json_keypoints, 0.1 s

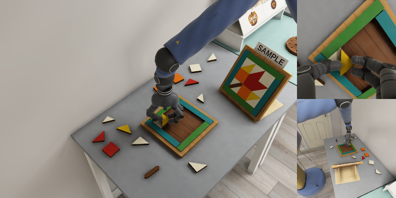R 760 -84 40, -1 1 -100, -70 -71 0, 21, tips 0 -23 158, 15 20 160, -15 21 160. Base. Camera 203 460 1045, 52 -43 -74, -68 -73 -6
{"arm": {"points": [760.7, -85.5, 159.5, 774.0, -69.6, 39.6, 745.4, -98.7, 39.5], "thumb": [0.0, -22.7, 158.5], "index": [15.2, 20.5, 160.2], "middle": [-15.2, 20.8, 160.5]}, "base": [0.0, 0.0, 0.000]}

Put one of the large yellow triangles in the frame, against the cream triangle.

{"arm": {"points": [760.4, -84.2, 157.2, 770.1, -75.0, 37.2, 752.0, -93.6, 37.1], "thumb": [0.0, -18.9, 156.8], "index": [15.2, 17.4, 159.1], "middle": [-15.2, 17.7, 159.3]}, "base": [0.0, -0.1, 0.000]}
